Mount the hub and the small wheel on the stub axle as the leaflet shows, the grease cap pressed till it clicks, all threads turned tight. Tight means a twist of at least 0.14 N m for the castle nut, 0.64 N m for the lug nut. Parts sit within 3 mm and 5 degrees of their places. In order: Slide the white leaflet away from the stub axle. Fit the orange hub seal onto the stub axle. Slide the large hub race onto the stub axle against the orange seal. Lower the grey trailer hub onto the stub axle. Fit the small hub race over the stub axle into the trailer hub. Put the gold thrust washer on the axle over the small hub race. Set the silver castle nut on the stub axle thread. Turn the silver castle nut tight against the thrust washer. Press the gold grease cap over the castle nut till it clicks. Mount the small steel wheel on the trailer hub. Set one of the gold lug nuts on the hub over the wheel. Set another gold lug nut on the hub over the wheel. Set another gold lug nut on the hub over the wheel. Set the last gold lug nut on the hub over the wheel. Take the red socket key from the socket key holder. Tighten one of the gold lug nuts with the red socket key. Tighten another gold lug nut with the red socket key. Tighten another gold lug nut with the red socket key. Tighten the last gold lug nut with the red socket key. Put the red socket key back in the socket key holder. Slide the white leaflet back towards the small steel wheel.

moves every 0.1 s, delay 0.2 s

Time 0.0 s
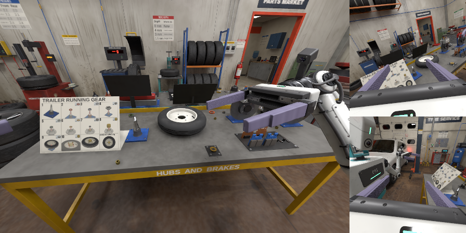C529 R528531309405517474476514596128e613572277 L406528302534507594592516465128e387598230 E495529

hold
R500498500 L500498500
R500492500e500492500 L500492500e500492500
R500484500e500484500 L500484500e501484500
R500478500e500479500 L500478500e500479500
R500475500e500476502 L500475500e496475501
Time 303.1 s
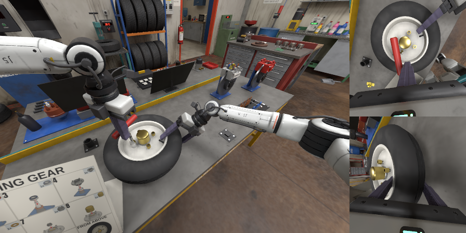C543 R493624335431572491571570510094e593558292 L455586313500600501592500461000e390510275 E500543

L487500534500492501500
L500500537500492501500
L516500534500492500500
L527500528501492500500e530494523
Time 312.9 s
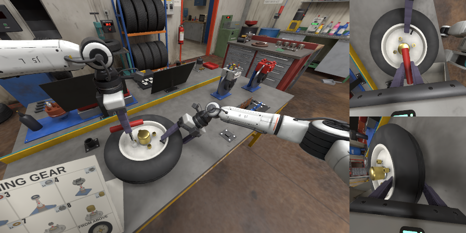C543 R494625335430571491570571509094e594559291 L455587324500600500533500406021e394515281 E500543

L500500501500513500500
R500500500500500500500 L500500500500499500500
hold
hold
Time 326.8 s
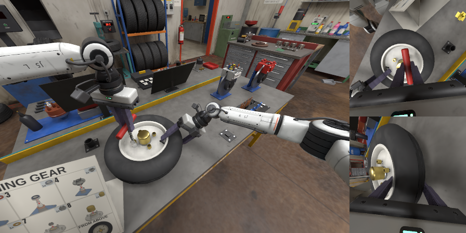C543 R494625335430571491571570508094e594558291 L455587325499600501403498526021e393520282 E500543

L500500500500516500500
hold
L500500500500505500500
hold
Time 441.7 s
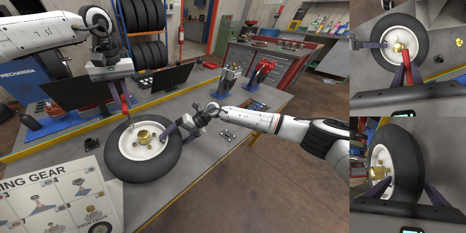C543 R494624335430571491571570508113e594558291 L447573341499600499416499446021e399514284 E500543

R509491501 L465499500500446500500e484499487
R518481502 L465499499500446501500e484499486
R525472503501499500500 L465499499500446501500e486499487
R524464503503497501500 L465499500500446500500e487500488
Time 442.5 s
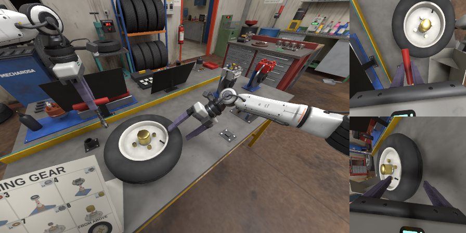C543 R506605336430570491569571517113e605548287 L416574341502600498562498421021e385514272 E500543

R488485465511486504500 L466506501500446500500
R486492458510486504460 L468510500500446500500
R484496455510486504473 L470516500500446501500e493504493
R482497457511486504500 L473519500499446501500e495503495
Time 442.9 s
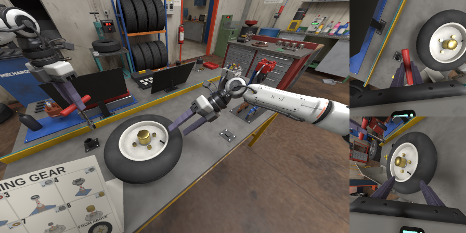C543 R503595326429569488560569540077e608547285 L402575341502600500598498482021e382515269 E500543

R481495461511487504500 L476520501500446501500e496504497
R477492467510487505500 L479522500500446501500e496506497
R473490472508486506500 L482522500500445500500e496507498
R469488479506486508500 L488520500500445500500e498504500
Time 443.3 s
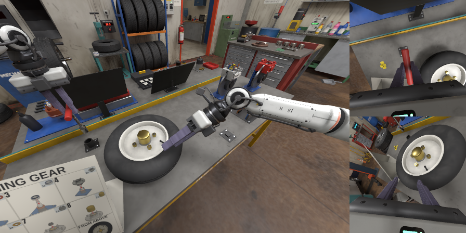C543 R494592306427567485544562565050e610548284 L389585342501600501573499568021e379518266 E500543

R467487485504486511500 L494519500500447501500
R465485491504486512500 L498517500500453501500
R463484494504487511500 L499515500499461500500
R461483496504487511500 L499512500499471500500
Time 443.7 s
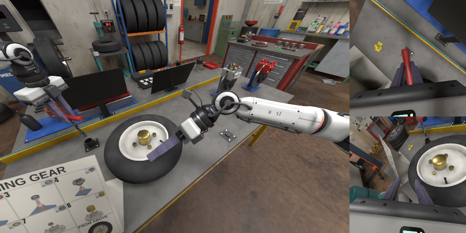C543 R480587297423558474520560577050e600553289 L384594341500600501500499600021e378520266 E500543

R460482498504487511500 L499509500500480500500
R461482499504487511500 L500504500500490500500
R461483498504487511500
R464484495504488511500 L501499500500500500500
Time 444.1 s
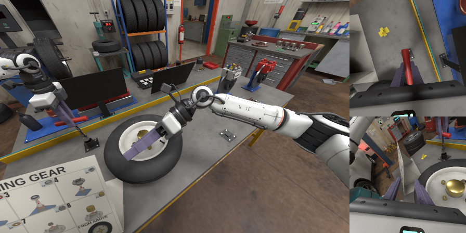C543 R462579296421548461493556582050e582558295 L384599342500600500461500592021e379522267 E500543

R467487492503490509500
R471498488502494505500 L500499499
R473508485
R474512483
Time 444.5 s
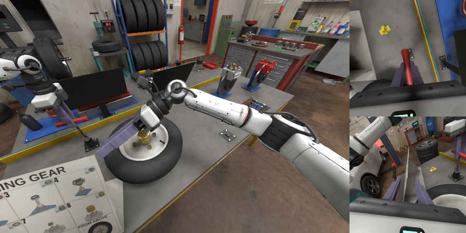C543 R448573294423539450472550582050e568560298 L384599342500600500460500592021e379521267 E500543

R476512484
R481510488
R487507492
R494503496
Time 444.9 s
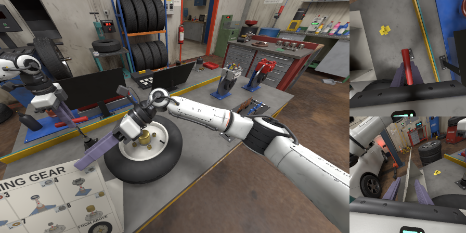C543 R436578286423538449470549582050e558563297 L384599341500600500461500592021e379522267 E500543

hold
hold
L500503500
L501507500
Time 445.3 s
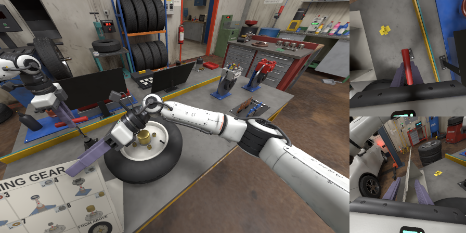C543 R433579284423538449471549582050e556564297 L384599341500600500461500592021e379522267 E500543

L501508500
L500506500
R500500499 L500503500
L500501500
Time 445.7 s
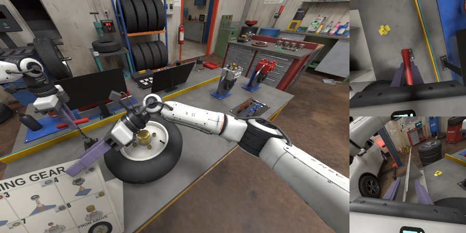C543 R433579284423538449471549582050e556564297 L384602341500600500461500592021e379522267 E500543

hold
hold
L500503500
L500508500
L500514500
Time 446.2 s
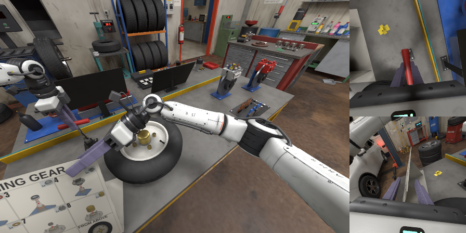C543 R433579284423538449471549582050e556564297 L384603341500600500461500592021e379523268 E500543

L500518500
L500515500
L500509500
L501504500
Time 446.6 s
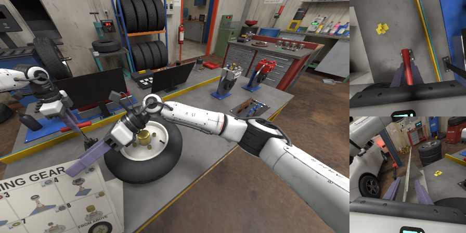C543 R433579284423538449471549582050e556564297 L384609341500600500461500592021e379525268 E500543

hold
L500500500
hold
L500500500500500500529
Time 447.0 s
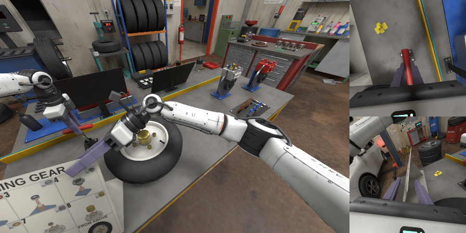C543 R433579284423538449471549582050e556564297 L384611342500600500461500592021e379526269 E500543

hold
hold
hold
hold
hold
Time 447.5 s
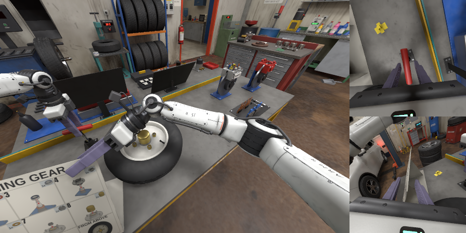C543 R433579284423538449471549582050e556564297 L384611342499600500461500592050e379526269 E500543

hold
hold
R500500500500500501460
R500500500500500501460
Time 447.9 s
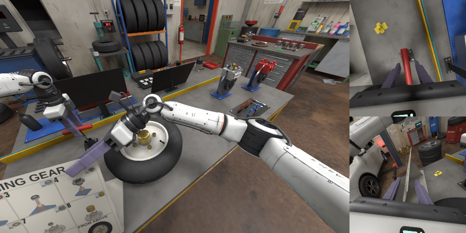C543 R433579284423538449471549582050e556564297 L384611342499600500461500592050e379526269 E500543

R500500500500500500460
hold
R500500500500500500460
R500500500500500500473
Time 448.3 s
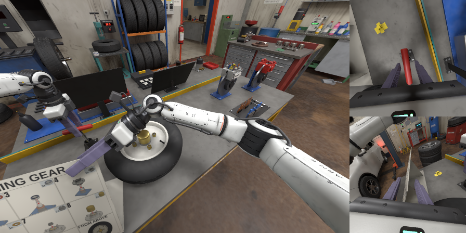C543 R433579284422538449470549582038e556564297 L384611342499600500461500592050e379526269 E500543

hold
hold
hold
hold
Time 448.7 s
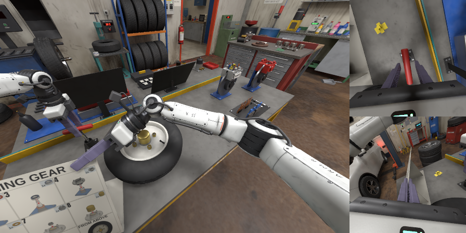C543 R433579284422538449471549582003e556564297 L384611342499600500461500592050e379526269 E500543

hold
hold
R501500505 L500494500
R502500511 L500486500
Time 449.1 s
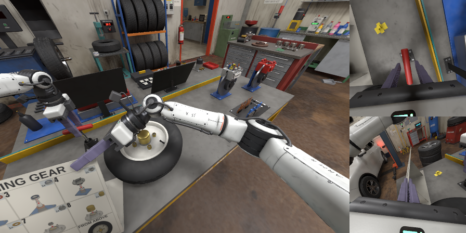C543 R433579284422538449471550582003e556564297 L384611342499600500461500592050e379526269 E500543

R502500516 L500477500
R502500519 L500471500
R502500521 L500467500
R502500522 L500468500
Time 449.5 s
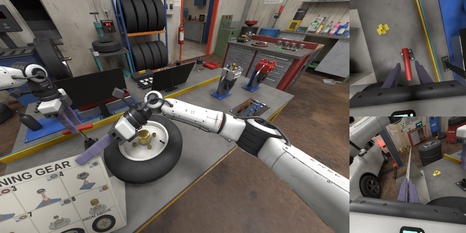C543 R434579289423538448470550581003e555563297 L384604342499600500461500592050e378524268 E500543

R502500521 L500475500
R502500519 L500484500
R503500515 L500492500
R505500512
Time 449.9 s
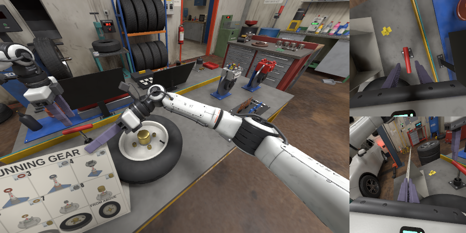C543 R435579299423538448470550581003e552562297 L384591341500600500461500592050e379520266 E500543

R506500509
R506500506
hold
hold
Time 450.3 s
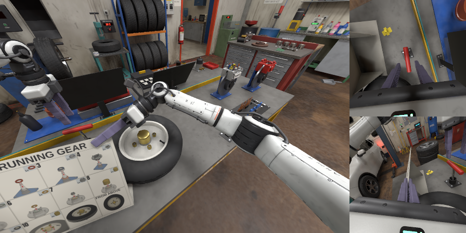C543 R437579303423538449471550582003e552561297 L384590341500600500461500592050e379519266 E500543

R501500501
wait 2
R502500502
R503500503
hold
R502501502501498500500
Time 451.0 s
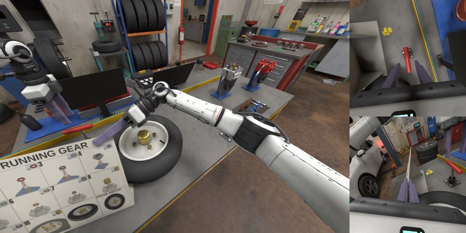C543 R438579303422538450471550582003e553561297 L384590341500600500461500592050e379519267 E500543

R502501502
hold
hold
R500500501500500500500
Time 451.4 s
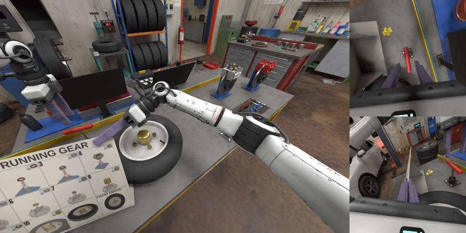C543 R438579303422537449471550582003e553561297 L384590341499600500461500592050e379519267 E500543

hold
hold
hold
R500500500500500500500
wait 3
R500500500500500500540
R500500500500500500540
R500500500500500500540
R500500500500500500540
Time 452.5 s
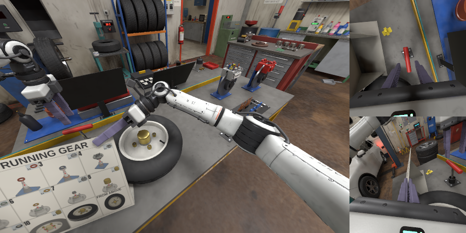C543 R438579303422538449471550582003e553561297 L384590341499600500461500592050e379519267 E500543

R500500500500500500520
hold
hold
hold
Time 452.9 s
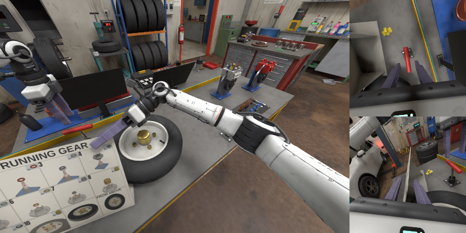C543 R438579303422538450472550582050e553561297 L384590341499600500461500592050e379519267 E500543

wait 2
R505498503501499501500 L500495499500500500540
R512496507 L500490497500500500540
R520492513501499500500 L500481495500500500540
R526487515 L501474493500500500540
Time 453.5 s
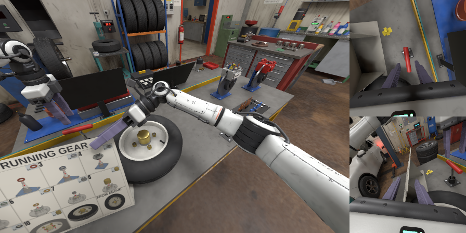C543 R438579304422538449471550582050e553561297 L384590341499600500461500592050e379519266 E500543

R532482512 L500471491500500500522
R534478504500500500540 L500472491
R529477492500500500540 L500479494
R521480482500499500540 L500487497
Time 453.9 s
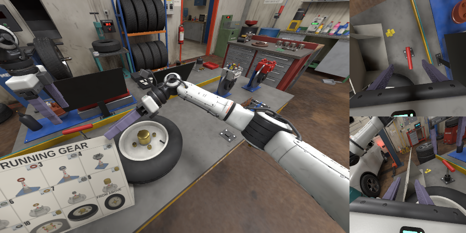C543 R451572310423538449470549582050e564558299 L384578338499600500461499592100e377515262 E500543

R513485483500499500540 L500494499
R507491489499500500540
R503496495499500500540
R501499499500499500540 L500501500
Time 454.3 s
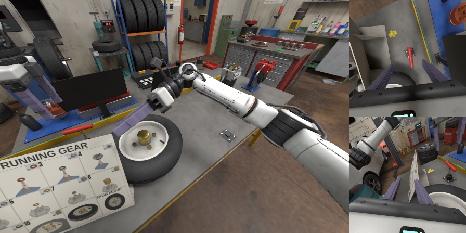C543 R460564304423538449470548582050e573556298 L384573337499600500461500592100e378514262 E500543

R500500500500499500540
R499501500500500500540
R500501500500500500520
hold
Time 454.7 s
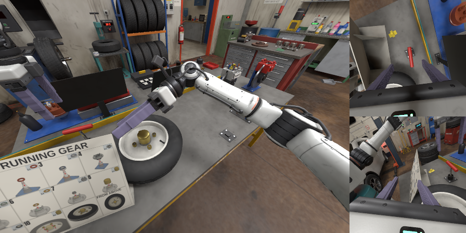C543 R460564303423538449470549582080e573556298 L384573336499600500461500592100e378514262 E500543

R500500500
hold
hold
hold
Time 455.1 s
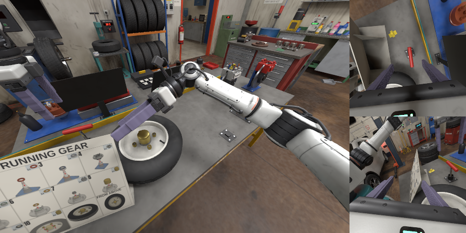C543 R460564303423538449470549582100e573556298 L384573336499600500461500592100e378514262 E500543

hold
hold
hold
hold
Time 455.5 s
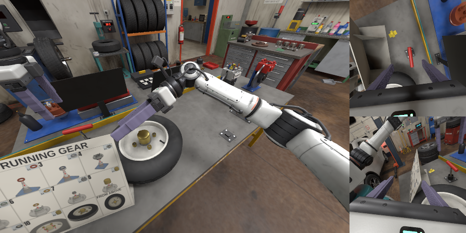C543 R460564303423538449470549582100e573556298 L384573336499600500461500592100e378514262 E500543

hold
hold
hold
hold
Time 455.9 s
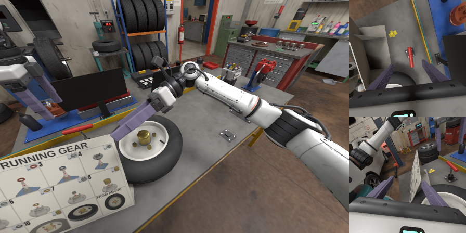C543 R460564303423538449470549582100e573556298 L384573336499600500461500592100e378514262 E500543

done
